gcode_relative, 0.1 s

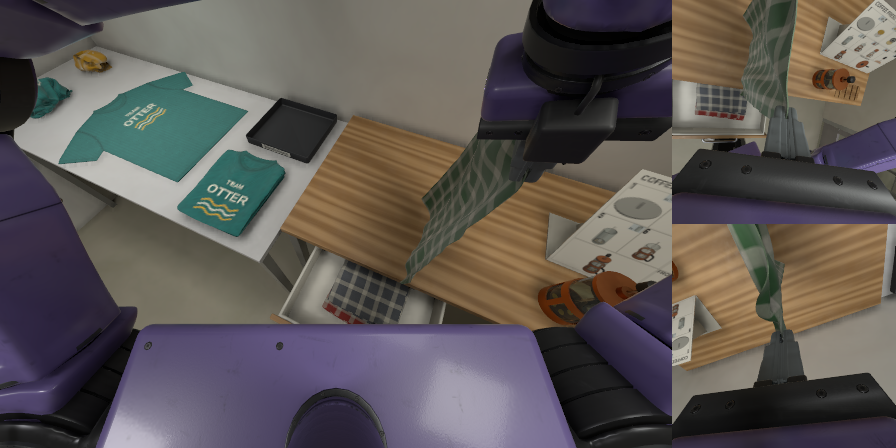R 535 -324 1333, 16 -7 -99, 58 81 3, 2. L 275 -195 1347, 14 -43 -89, -41 -85 34, 2. Base. Head 0 62. Camera 114 -1 1521, 47 0 -88, 0 -100 0

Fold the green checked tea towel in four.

T1 G91 G1 X0.0 Y0.0 Z0.0 A0.0 B0.0 C0.0 S0.7
T2 G91 G1 X0.0 Y0.0 Z0.0 A0.0 B0.0 C0.0 S3.9
